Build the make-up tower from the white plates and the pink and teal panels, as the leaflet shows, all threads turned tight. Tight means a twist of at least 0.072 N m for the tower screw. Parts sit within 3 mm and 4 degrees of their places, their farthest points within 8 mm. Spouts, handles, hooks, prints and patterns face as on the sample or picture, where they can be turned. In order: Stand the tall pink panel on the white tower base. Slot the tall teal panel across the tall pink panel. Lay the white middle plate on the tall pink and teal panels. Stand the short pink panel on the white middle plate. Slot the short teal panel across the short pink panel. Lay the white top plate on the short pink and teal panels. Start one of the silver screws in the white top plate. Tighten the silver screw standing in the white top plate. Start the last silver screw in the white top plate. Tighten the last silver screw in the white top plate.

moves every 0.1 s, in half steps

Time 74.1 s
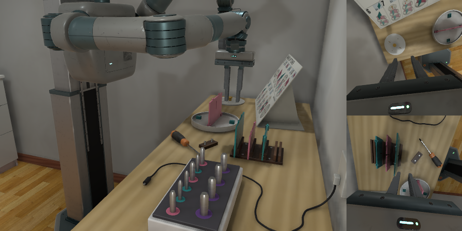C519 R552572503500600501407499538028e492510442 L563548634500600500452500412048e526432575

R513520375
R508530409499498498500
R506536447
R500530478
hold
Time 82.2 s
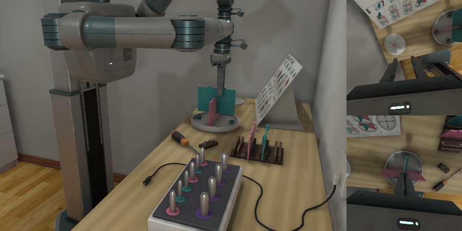C519 R549579553500600500458500409004e509511478 L563548634500600500452500412048e526432575

R497544499
R497540499
R497532499
R497524499
R498520501
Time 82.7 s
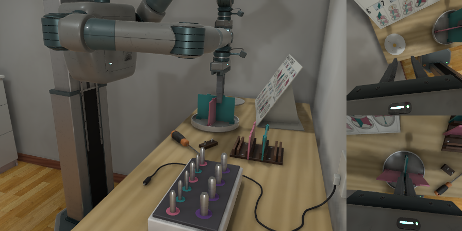C519 R549587553500600500458500409004e509515478 L563548634500600500452500412048e526432575

R497516499
R497512499
hold
hold
hold
R498504501
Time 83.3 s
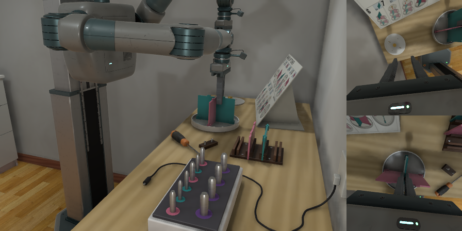C519 R549588553500600500458500409004e509516478 L563548634500600500452500412048e526432575

R498498501500500500518
hold
R497496499
hold
hold
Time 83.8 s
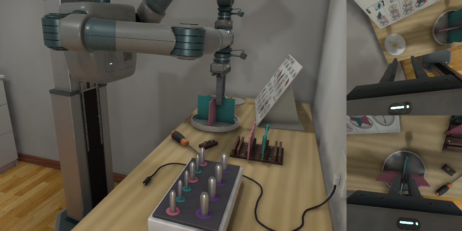C519 R549588553500600500458500409022e509516478 L563548634500600500452500412048e526432575

hold
hold
R498482501
R497460499
R497430497
R489410489499502498540
